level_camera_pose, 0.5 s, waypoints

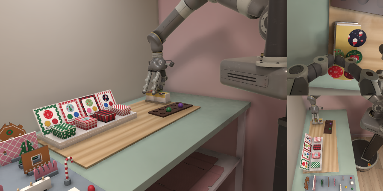R 79 278 1314, 3 100 3, -65 5 -76, 0, tips 0 -13 175, 30 96 175, 0 7 176, -30 104 173. Base. Camera 371, -1 24 97, 100 5 0
R520569578503600503435505424000t500500500i500500500m500500500r500500500 B500500500

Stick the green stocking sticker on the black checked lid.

R519563578482596479437472427000t500503499i500502499m500496499r500506497
